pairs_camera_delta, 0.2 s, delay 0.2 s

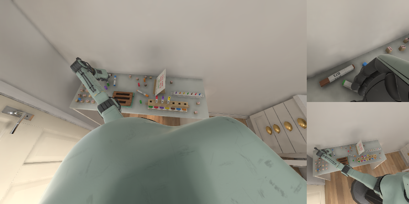R -449 -203 885, -40 28 87, 82 -31 48, 22, tips 19 36 149, 31 76 150, 9 77 150, -13 48 79. Base. Head -33 62. Camera 739, 0 -47 -88

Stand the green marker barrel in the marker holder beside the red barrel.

position x=+31 y=+6 z=-28 rotation rx=-6.0 ry=+13.3 rz=-8.2 grip=-1 thumb thumb_x=+0 thumb_y=-1 thumb_z=+0 middle middle_x=+0 middle_y=+0 middle_z=+0 ring ring_x=+0 ring_y=+0 ring_z=+0 | base forward=+0 left=+0 turn_left=+0.0
